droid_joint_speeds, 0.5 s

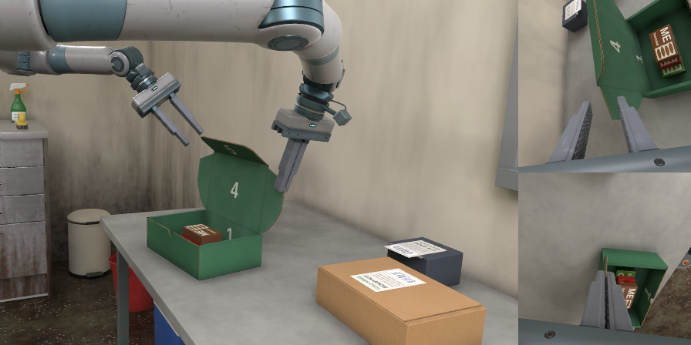R joints 95 31 -109 74 -63 70 -53, 695 -168 201, -12 29 -95, -99 0 12, 2. L joints 79 55 -84 116 70 -47 -35, 663 169 271, 49 -51 -71, -82 1 -57, 39. Torso joints 790. Base. Camera -23 -1005 434, 60 77 -19, 79 -61 4

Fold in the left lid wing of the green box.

[0.00, 0.00, 0.00, 0.01, 0.00, 0.00, 0.01, 1.00, 0.07, -0.44, 0.06, -1.07, 0.78, -1.05, -0.46, 0.69, -0.001, 0.000, 0.000, 0.000]
